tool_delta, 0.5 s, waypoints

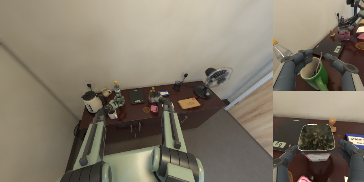R 195 789 649, -28 61 75, 93 -1 36, 104, tips 0 -61 145, 12 60 147, -12 60 147. L -149 732 577, 57 24 79, 68 40 -62, 31, tips 0 25 145, 12 -23 146, -12 -23 147. Camera 870, 0 73 68, 100 0 0

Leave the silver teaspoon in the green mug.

R555500437498484504501t500500500i500501500m500501500 L546456441500500500499t500500500i500500500m500500500
